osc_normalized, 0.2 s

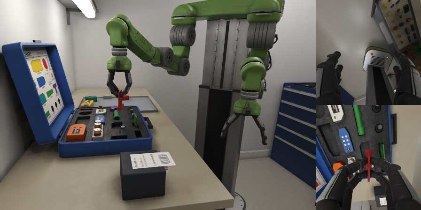R 563 -223 1041, 0 -1 -100, -58 81 -1, 0, tips 18 -6 147, 18 10 147, -18 8 146, -18 -7 146. L 370 230 905, 0 0 -100, 19 -98 0, 126, tips 18 74 147, 18 -74 147, -18 -74 147, -18 74 147. Base. Camera 1199 364 1225, -82 -52 -26, -54 84 3

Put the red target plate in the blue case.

[0.058, 0.348, -0.014, 0.000, 0.001, 0.136, 1.00, 0.000, 0.000, 0.000, 0.000, 0.000, 0.000, 0.000, 0.000, 0.000, 0.000, 0.000, 0.000, 0.000, 0.000, 0.000, 0.000, 0.000, 0.000, -1.00, 0.000, 0.000, 0.000, 0.000, 0.000, 0.000, 0.000, 0.000, 0.000, 0.000, 0.000, 0.000, 0.000, 0.000, 0.000]
